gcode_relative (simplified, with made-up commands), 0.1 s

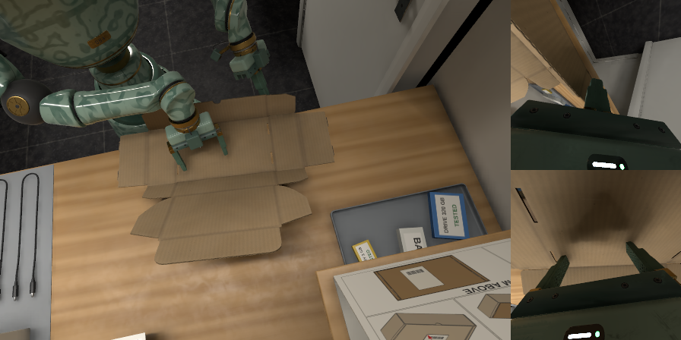R 527 31 818, 36 -11 -93, 28 96 0, 105. L 488 267 848, 59 -3 -81, -39 87 -31, 0. Base. Camera 879 -12 1578, -30 16 -94, 61 79 -6

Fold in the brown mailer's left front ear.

T1 G91 G1 X0.0 Y0.0 Z0.0 A0.0 B0.0 C0.0 S105.1
T2 G91 G1 X5.5 Y7.3 Z-2.3 A-1.5 B-0.1 C3.7 S0.3
